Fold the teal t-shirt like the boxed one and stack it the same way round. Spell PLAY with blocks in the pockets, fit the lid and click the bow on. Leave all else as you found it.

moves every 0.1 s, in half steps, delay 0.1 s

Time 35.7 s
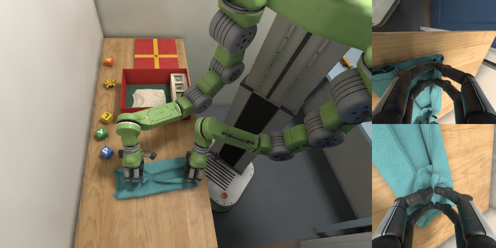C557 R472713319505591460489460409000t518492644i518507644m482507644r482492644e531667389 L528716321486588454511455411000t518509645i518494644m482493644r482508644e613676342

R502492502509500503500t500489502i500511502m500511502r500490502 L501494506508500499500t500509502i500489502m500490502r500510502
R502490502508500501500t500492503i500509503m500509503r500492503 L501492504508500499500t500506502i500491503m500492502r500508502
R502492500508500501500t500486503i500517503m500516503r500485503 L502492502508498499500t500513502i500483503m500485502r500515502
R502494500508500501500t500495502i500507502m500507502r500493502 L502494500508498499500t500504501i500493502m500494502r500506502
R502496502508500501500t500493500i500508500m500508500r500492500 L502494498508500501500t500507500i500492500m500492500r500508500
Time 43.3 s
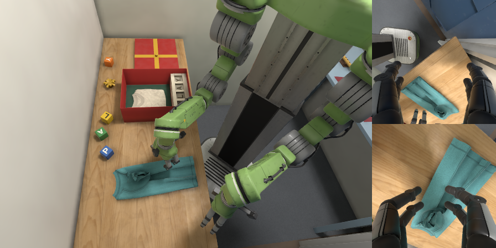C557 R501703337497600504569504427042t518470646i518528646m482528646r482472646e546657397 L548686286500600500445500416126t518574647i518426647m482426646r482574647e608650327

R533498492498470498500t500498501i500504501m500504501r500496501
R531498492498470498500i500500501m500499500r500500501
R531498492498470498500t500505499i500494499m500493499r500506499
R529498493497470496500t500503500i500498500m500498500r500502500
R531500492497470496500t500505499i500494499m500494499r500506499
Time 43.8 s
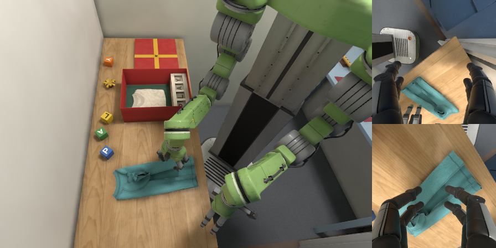C557 R508703334498600501584502446043t518470647i518529646m482528646r482471647e547656399 L548686286500600500445500416126t518574647i518426647m482426646r482574647e608650327

R530500495498470498500t500508499i500490498m500490498r500511498
R529502493498468500500t500501500i500500501m500501500r500500501e505492507
R527504493500470500500i500502501m500502501r500498501
R530508495500470500500t500497501m500505501r500495501
R530512495500470498500t500500501i500501500m500501500r500499500
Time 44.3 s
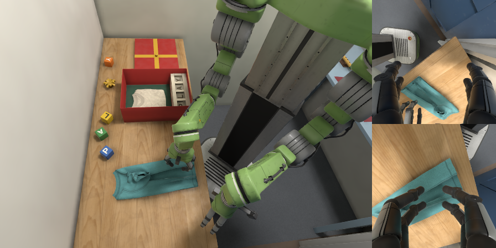C557 R516704332499600500596501472037t518473646i518526647m482526646r482474647e549655401 L548686286500600500445500416126t518574647i518426647m482426646r482574647e608649327

R528516495500470498500t500501500
R528518495500470500500t500502500i500499500m500499500r500501500
R530520495500470500500
R527522493500470500500t500502500i500498500m500499501r500502500
R525520493498472500500t500504499i500495499m500496499r500505499
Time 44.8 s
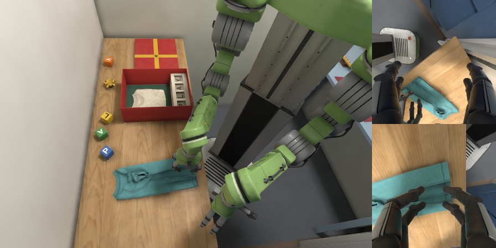C557 R523709331499600500600501499035t518475647i518526647m482525646r482474647e549656402 L548686286500600500445500416126t518574647i518426647m482426646r482574647e608649327

R524520496498474500500t500501500i500499500m500499500r500502500
R518514497500480500500m500499500
R512510498500486498500r500499500
R506506501r500499500
R504502501500498500500
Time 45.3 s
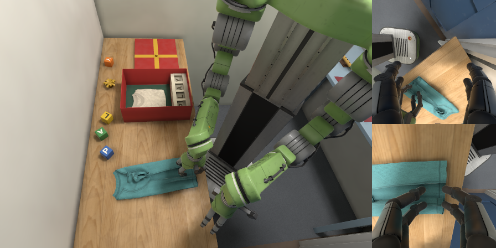C557 R527713329500600500598500518032t518476647i518524647m482524646r482477646e549658403 L548686286500600500445500416126t518574647i518426647m482426646r482574647e608649327

R502498502
hold
hold
hold
R500500502
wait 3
R500508500
R500516500
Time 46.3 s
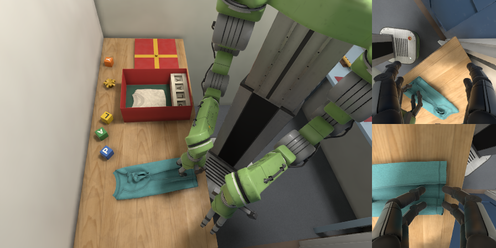C557 R527713329500600500598500518032t518476647i518524647m482524647r482476646e549658403 L548686286500600500445500416126t518574647i518426647m482426646r482574647e608649327

R500520500
R500520500
R500520498
R498518498
R500512500
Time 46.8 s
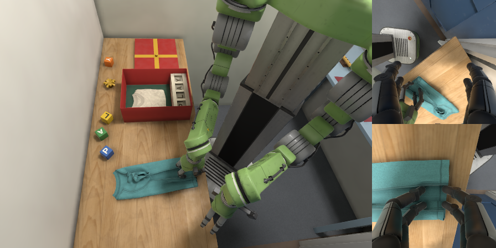C557 R527718329500600500598500518032t518476647i518524647m482524647r482476646e549660403 L548686286500600500445500416126t518574647i518426647m482426646r482574647e608649327

hold
hold
Rm500501501
Rt500502500i500498500m500499501r500502501
Rt500506498i500492497m500493498r500507498
Rt500512496i500483494m500484495r500516495
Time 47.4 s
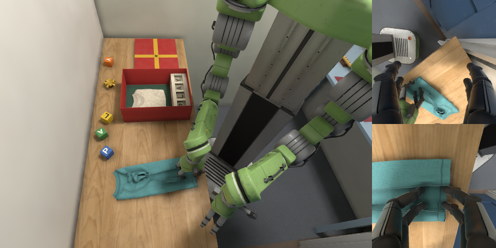C557 R527719329500600499598500518030t518477647i518523646m482523646r482477646e549660403 L548686286500600500445500416126t518574647i518426647m482426646r482574647e607649327

Rt500515494i500478492m500479492r500521492
Rt500509497i500487496m500487496r500513496
Rt500503500i500497500m500497500r500503500
Rt500499502i500502503m500500502r500500502
Rt500497502i500505503m500502502r500498502
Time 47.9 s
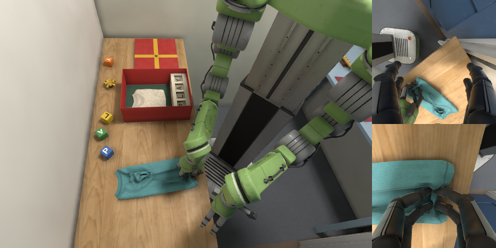C557 R527720329500600500598500518002t518489643i518507642m482510643r482490643e549660403 L548686286500600500445500416126t518574647i518426647m482426646r482574647e608649327

Rt500494503i500509504m500507503r500494503
Rt500492502i500511503m500509503r500491503
Rt500493502i500510503m500509503r500490503
Rt500493502i500508502m500508503r500490503
Rt500498501i500502501m500503501r500496501
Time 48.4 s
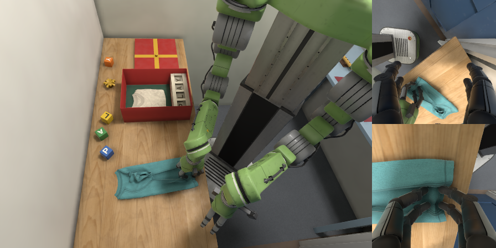C557 R527719328500600500598500518020t518482646i518517646m482517646r482484645e549660403 L548686286500600500445500416126t518574647i518426647m482426646r482574647e607649327

Rt500504499i500494499m500495499r500505499
Rt500510497i500486496m500487496r500513496
Rt500513495i500482493m500482493r500518493
Rt500512496i500483493m500483493r500518493
Rt500509497
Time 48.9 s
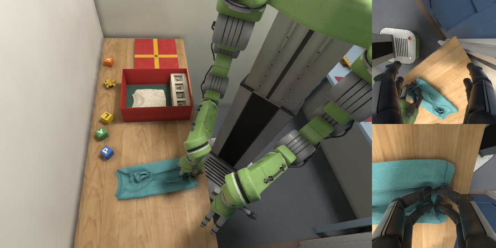C557 R527720329500600500598500518001t518490643i518506642m482509644r482491643e549660403 L548686286500600500445500416126t518574647i518426647m482426646r482574647e607649327

Ri500489495m500486494r500514494
Rt500510496i500486494m500483493r500517493
Rt500513494i500482491m500479490r500521490
Rt500523487i500469479m500466478r500534478
Rt500527483i500464473m500461471r500539471
Rt500528483i500463473m500460471r500539471
Rt500527482i500463472r500539471
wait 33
R498492502
R496484501500500498500
R494474499
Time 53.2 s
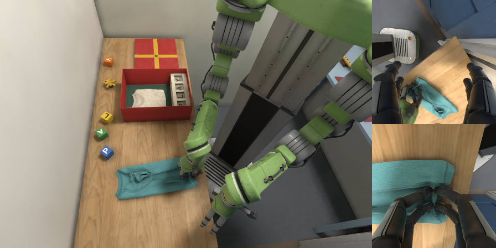C557 R527719329500600500598500518000t518491644i518507643m482509644r482492644e549660403 L548686286500600500445500416126t518574647i518426647m482426646r482574647e608649327

R491468497502500498500
R485464497501500496500
R481460497501500496500
R479462498501500496500
R475462496501500496500
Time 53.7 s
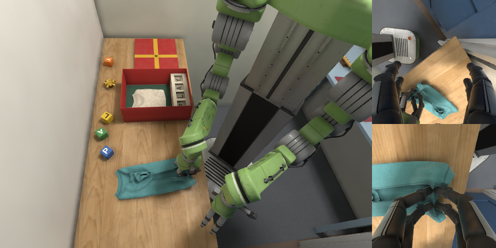C557 R524711328503600500598497518000t518491644i518507643m482509644r482492644e548657400 L548686286500600500445500416126t518574647i518426647m482426646r482574647e608649327

R471464495501500494500
R468466494501500494500
R466470494501500496500
R466472494501500496500
R464474494501500496500
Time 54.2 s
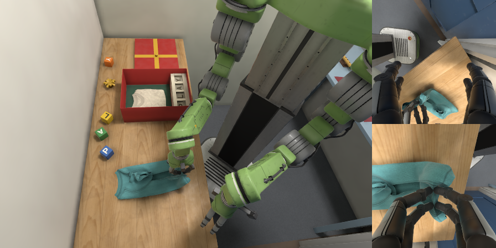C557 R516702327508600501598492518000t518491644i518507643m482509644r482492644e545652394 L548686286500600500445500416126t518574647i518426647m482426646r482574647e608649327

R462476495501500494500m500460470
R462478493501500494500r500539471
R460478493501500496500
R458480493501500496500
R458482491501500494500
